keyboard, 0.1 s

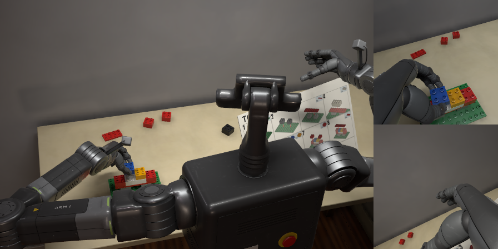R 369 914 1265, -87 43 24, 27 1 96, 96, tips 15 -12 123, 21 106 124, 4 106 125, -13 107 122, -28 104 102. L -146 1200 1128, 47 88 11, 24 0 -97, 26, tips 15 -25 124, 25 -65 125, 7 -66 125, -10 -43 56, -22 -42 51. Base. Camera 1297, 2 67 74, 100 -3 0

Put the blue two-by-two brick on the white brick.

L> f2 s1 q1 x15
